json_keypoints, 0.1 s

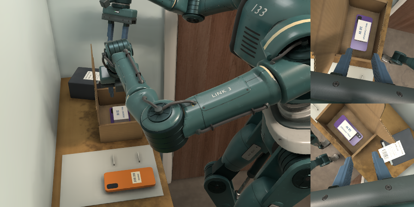R 516 -256 1005, 13 33 -94, 95 -32 2, 40. L 478 -38 947, 9 -43 -90, -98 -21 0, 40. Base. Camera 322 872 1571, 4 -81 -59, -100 -5 0
{"right": {"points": [501.1, -296.1, 1117.1, 487.9, -247.0, 1004.4, 544.7, -265.9, 1005.4]}, "left": {"points": [467.2, 14.3, 1054.3, 448.5, -44.2, 946.8, 507.5, -31.4, 946.5]}, "base": [0.0, 0.0, 0.000]}

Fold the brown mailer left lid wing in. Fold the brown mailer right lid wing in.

{"right": {"points": [532.3, -289.6, 1115.5, 511.6, -245.2, 1001.9, 570.6, -255.2, 1003.1]}, "left": {"points": [476.0, 68.1, 1071.8, 460.0, -3.7, 972.3, 519.0, 9.1, 971.9]}, "base": [-0.2, 0.0, 0.000]}
